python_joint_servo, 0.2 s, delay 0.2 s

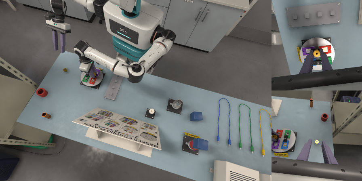R joints 92 89 -64 136 -91 81 39, 411 -318 190, 57 10 -82, 18 -98 0, 38. L joints 94 -1 -85 84 -86 95 -166, 400 -83 82, 0 0 -100, 95 31 0, 23. Torso joints 285. Base. Camera 676 383 910, -36 -18 -92, -53 85 4
right.servo_j([1.607, 1.552, -1.123, 2.379, -1.594, 1.420, 0.677])
right.gripper.move(0.038)
left.servo_j([1.644, -0.025, -1.487, 1.464, -1.504, 1.660, -2.900])
left.gripper.move(0.023)
torso.move(0.285)
base.move(0.000, 0.000, 0.000)

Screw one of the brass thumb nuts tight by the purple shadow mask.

left.servo_j([1.651, -0.023, -1.496, 1.464, -1.498, 1.653, -2.475])
left.gripper.move(0.038)
